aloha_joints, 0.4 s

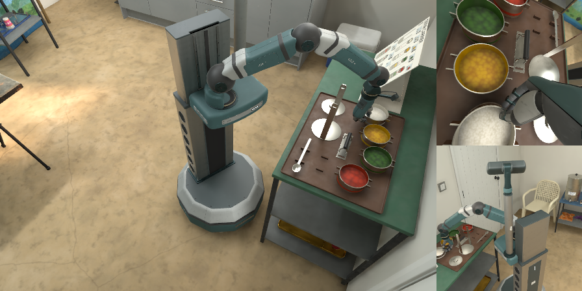R joints -57 54 71 55 152, 414 539 845, 6 60 -80, -8 -80 -60, 6, tips 15 36 125, 21 58 126, 4 56 126. Torso joints 599. Base. Camera 844 -477 1841, -53 30 -79, 54 84 -4
[-0.986, 0.940, 1.241, 0.965, 2.659, 0.06, 0.015, 0.036, 0.125, 0.021, 0.058, 0.126, 0.004, 0.056, 0.126, 0.599, 0.000, 0.000, 0.000]

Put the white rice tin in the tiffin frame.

[-0.986, 0.939, 1.241, 0.964, 2.659, 0.00, 0.016, 0.050, 0.120, 0.020, 0.047, 0.122, 0.004, 0.053, 0.123, 0.599, 0.000, 0.000, 0.000]
